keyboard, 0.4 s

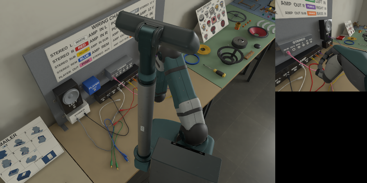R 8 1119 952, -66 71 27, 38 0 93, 0, tips 18 35 107, 20 48 108, 7 45 65. Base. Camera 1326, 0 77 64, 100 0 0

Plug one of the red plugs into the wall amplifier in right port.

> d66 f37 e7
